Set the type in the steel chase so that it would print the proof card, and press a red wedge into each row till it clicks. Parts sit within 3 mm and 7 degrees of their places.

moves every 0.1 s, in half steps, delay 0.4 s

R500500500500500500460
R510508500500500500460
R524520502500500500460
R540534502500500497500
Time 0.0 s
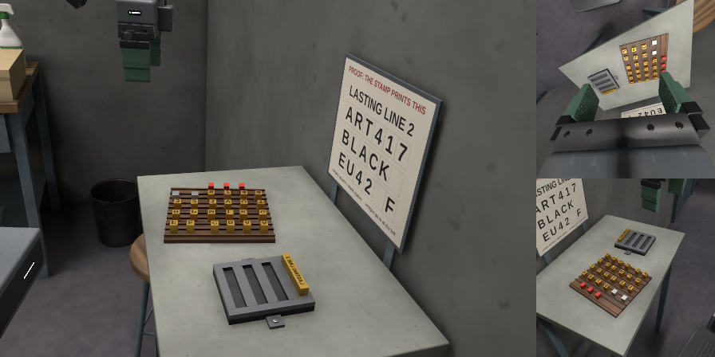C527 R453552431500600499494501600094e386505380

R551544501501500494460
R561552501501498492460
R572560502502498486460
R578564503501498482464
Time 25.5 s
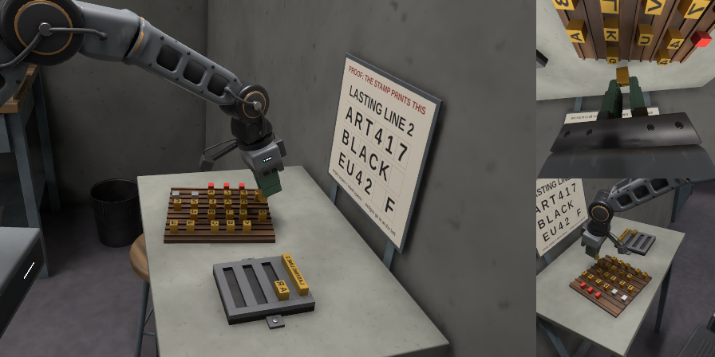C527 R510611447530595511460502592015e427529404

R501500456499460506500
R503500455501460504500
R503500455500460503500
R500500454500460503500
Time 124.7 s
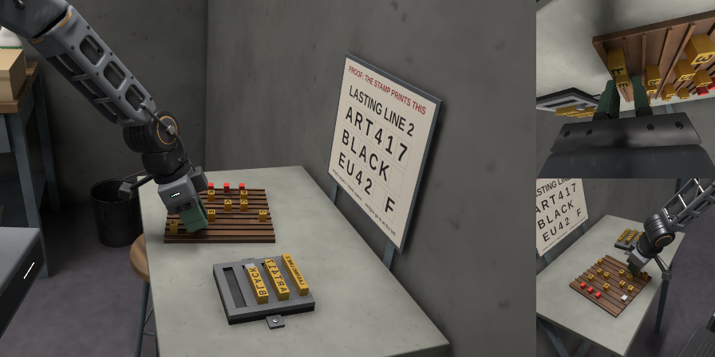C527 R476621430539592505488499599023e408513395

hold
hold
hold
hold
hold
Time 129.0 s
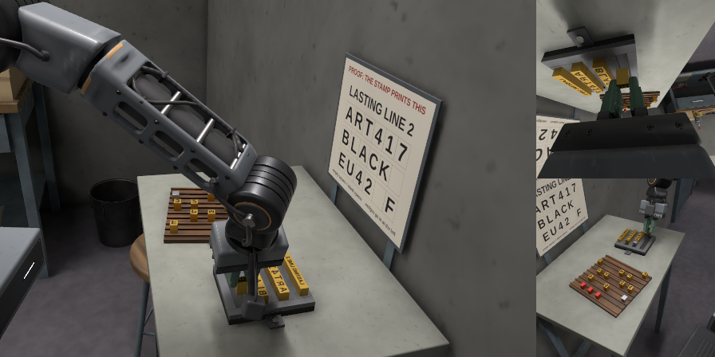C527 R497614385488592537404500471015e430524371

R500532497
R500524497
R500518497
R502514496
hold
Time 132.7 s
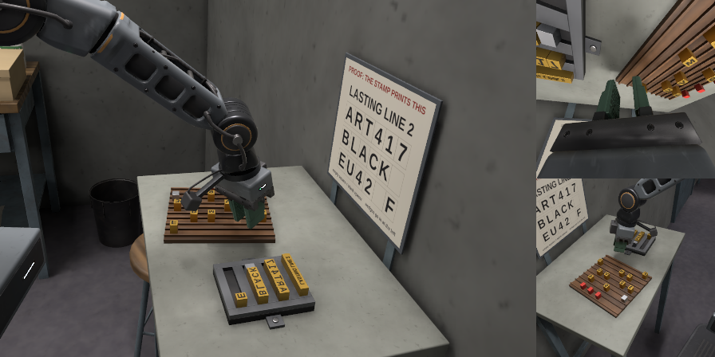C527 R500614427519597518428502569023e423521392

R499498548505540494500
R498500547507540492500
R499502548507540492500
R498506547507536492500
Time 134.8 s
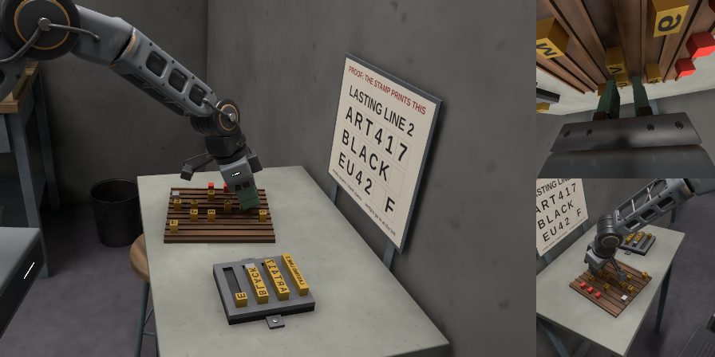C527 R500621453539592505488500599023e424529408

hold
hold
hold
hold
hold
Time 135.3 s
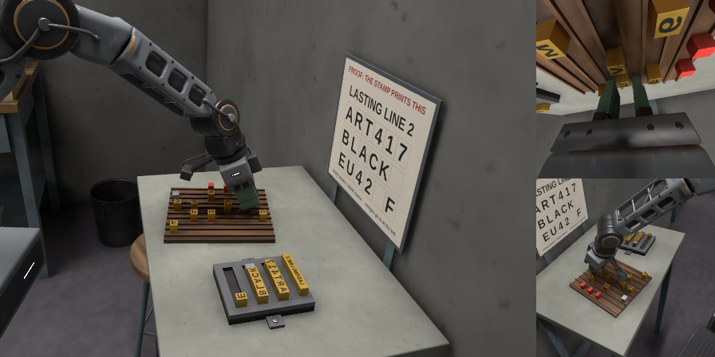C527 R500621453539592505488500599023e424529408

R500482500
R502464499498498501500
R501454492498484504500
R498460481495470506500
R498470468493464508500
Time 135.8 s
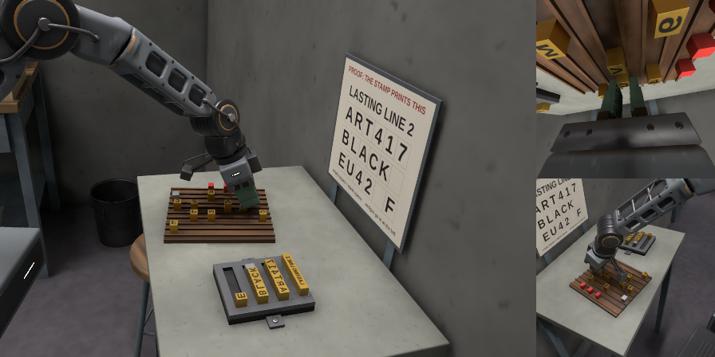C527 R500621453539592505488500599015e424529408

R498484458493462508500
R501494452495460509500
R499498450496460508500
R499498450496460505500
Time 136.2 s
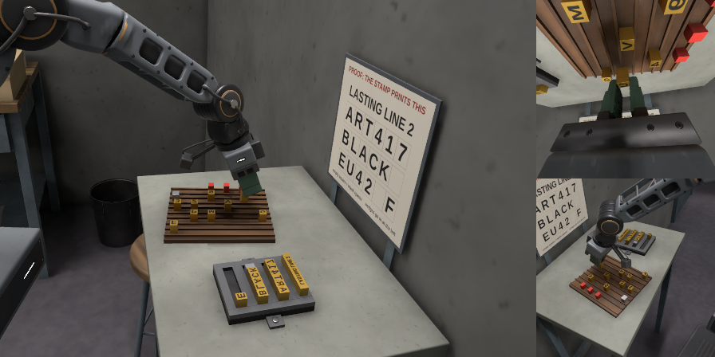C527 R500612450535593508473502596015e422525405

R498500451496460505500
R497500450496460505500
R497502450498460504500
R497502450499460506500
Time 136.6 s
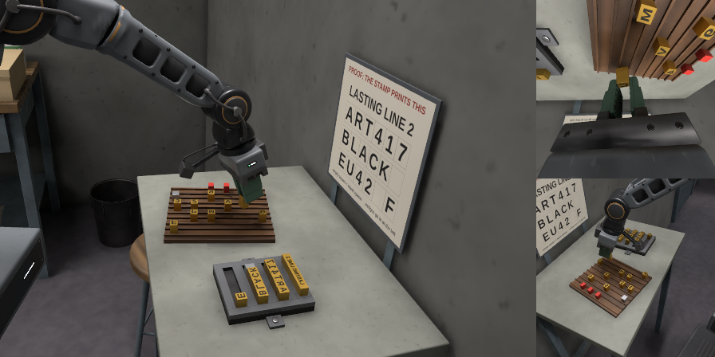C527 R500611440527595514447502585015e421522399

R497500450501460504500
R497498450501460502500
R495498448501460502500
R495500448502460503500
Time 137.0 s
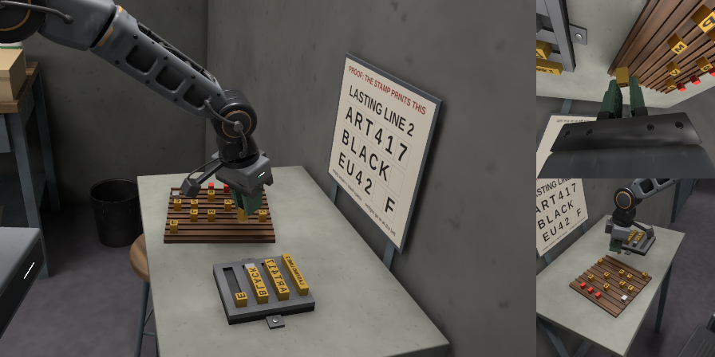C527 R499611431519596518427502569015e422520393

R497500447504460502500
R496500445504460499500
R494500446504460499500
R494500446506460501500
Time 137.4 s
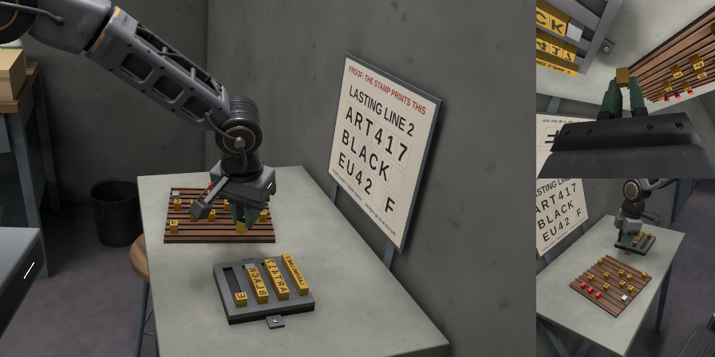C527 R498611418510597524409499541015e423520387

R496500445507460500500
R496498445509460498500
R495500444509460498500
R495504444509462498500
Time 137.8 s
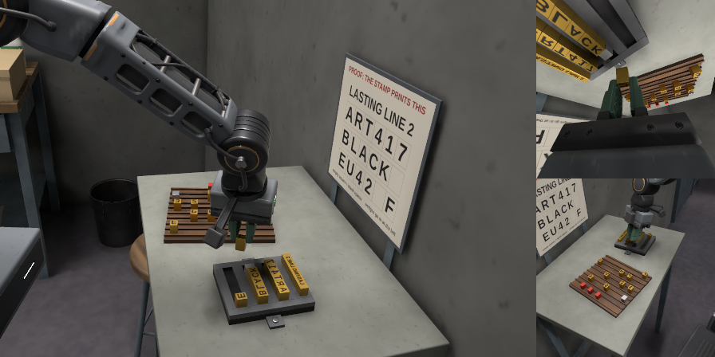C527 R497611407501595530401497513015e424520382

R495508448510464497500
R496512462506476498500
R500514480
R501510492
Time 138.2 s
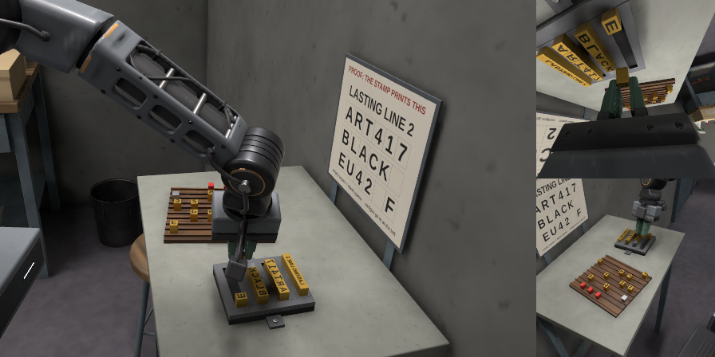C527 R496611395492593535401498484015e426521376

R500504497
hold
hold
hold
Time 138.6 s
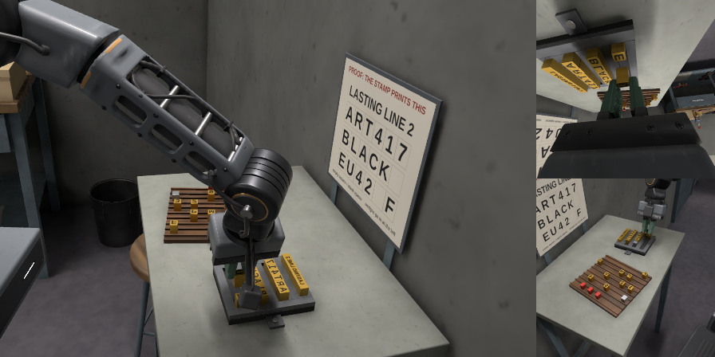C527 R496613388488592537405500470015e429523373

R502514499
R502526499500500503500
R502530499
R500524497
R500518497
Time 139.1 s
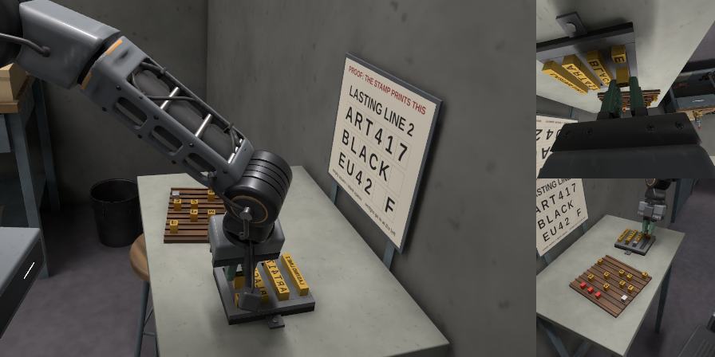C527 R496614388488592537404500470015e429523372

R502514496
R500508497
hold
hold
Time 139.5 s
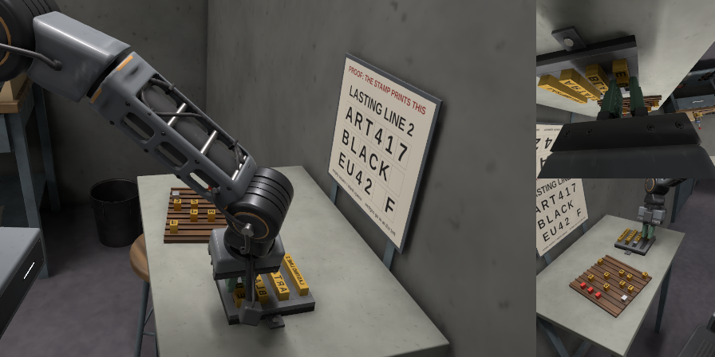C527 R496619388487592537405499470015e432526372

R500504500500500500510
R500504500500500500508
hold
hold
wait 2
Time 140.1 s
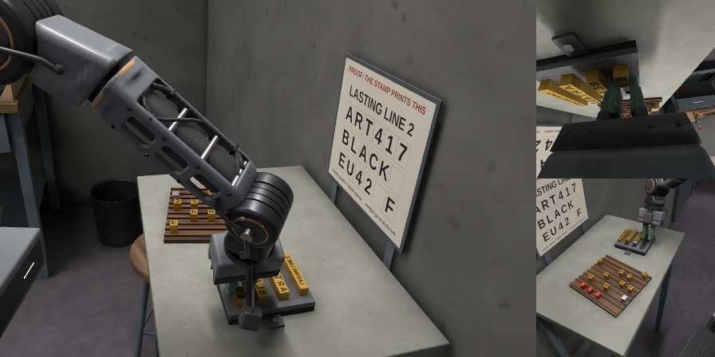C527 R496621387487592537404499470015e433526372

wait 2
R500480503
R500462510500502500500
R500462530496516501500
R502476549491530502500
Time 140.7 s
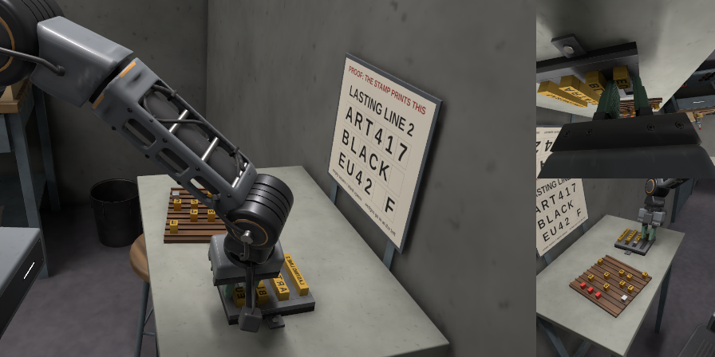C527 R496621387487592537404499470023e433527372

R505488559490536503500
R506494561490538503500
R505500559491540502500
R504500560492540499500
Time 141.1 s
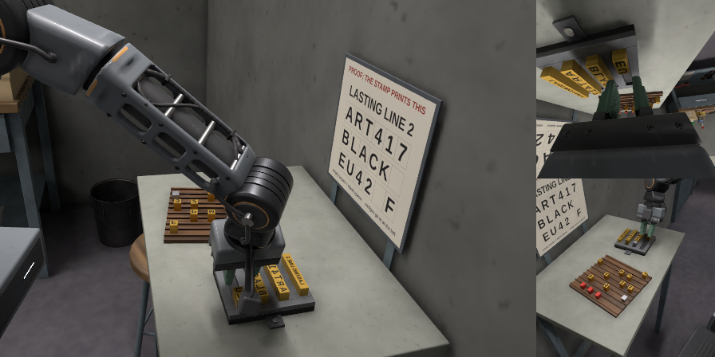C527 R496615390489592537403498475023e430524373

R504500560493540500500
R504500560494540499500
R504502558494540499500
R504500558496540498500
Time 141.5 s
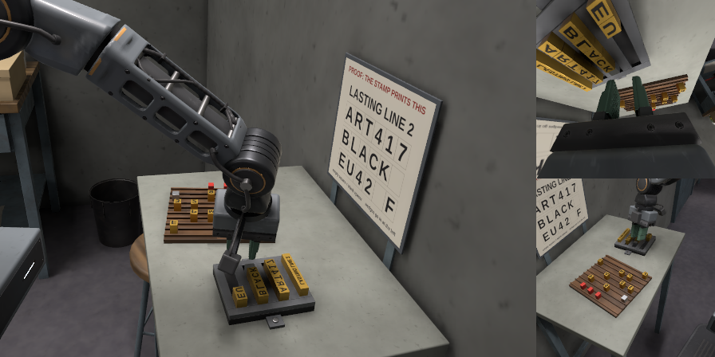C527 R497614403497595531400496503023e427522380

R504500558496540498500
R504500558498540497500
R503500556499540498500
R504500555500540497500
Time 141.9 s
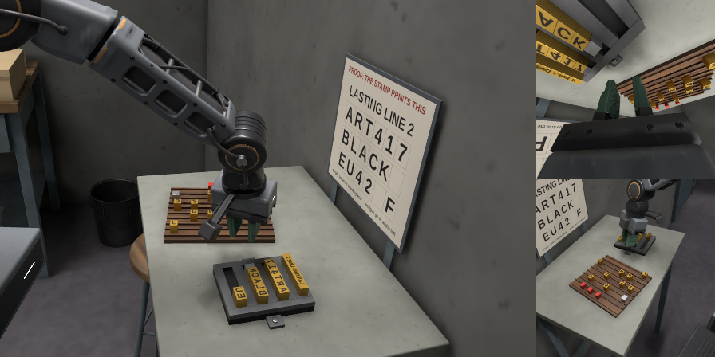C527 R498614414505596527404497528023e425521386

R504498555501540494500
R503498556501540494500
R501498554502540496500
R501498554504540495500
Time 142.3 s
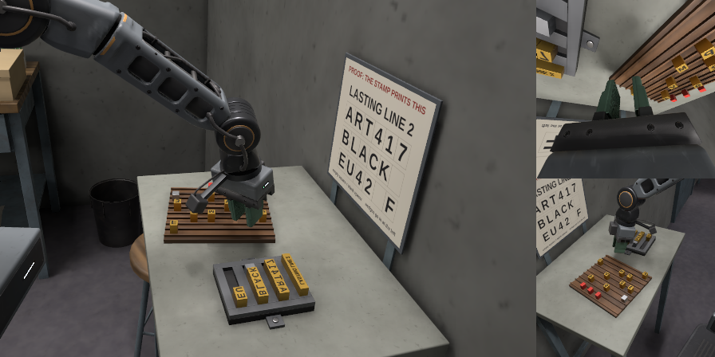C527 R499614428515597520418500558023e424522392

R501498554504540495500
R501498554504540492500
R500500553504540492500
R499500554507540492500
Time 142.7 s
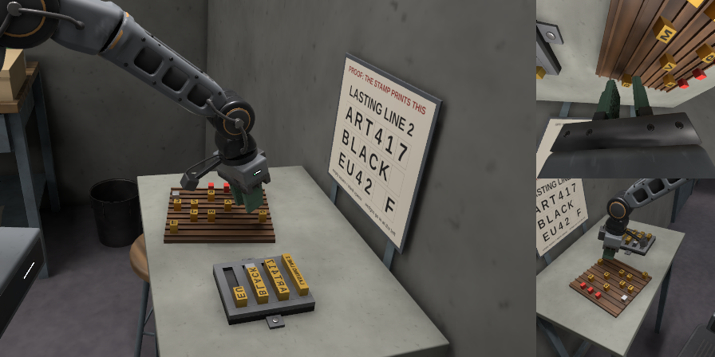C527 R499614438522596516436503576023e423523398

R499502554508540491500
R499506551507536492500
R498510537504522495500
R500514520503508498500
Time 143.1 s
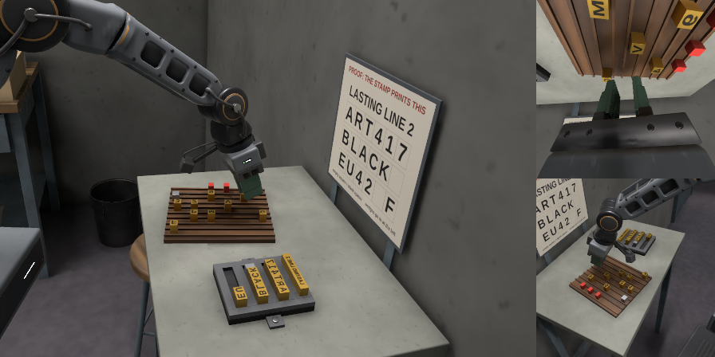C527 R500614451532594509464503593023e422526405

R500510507
hold
hold
hold
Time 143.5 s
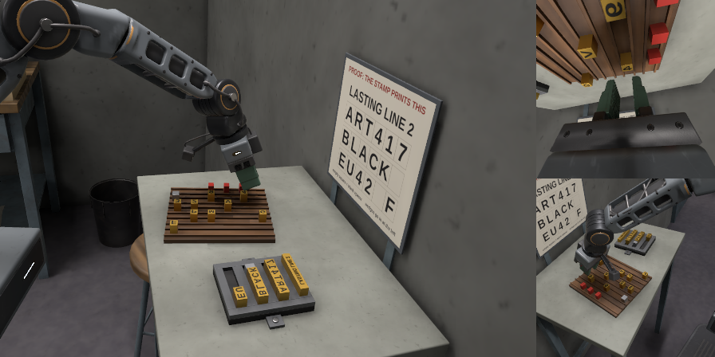C527 R500615462539592504487501599023e422530411

hold
R500512500
R501524502
R501526502
R500518500
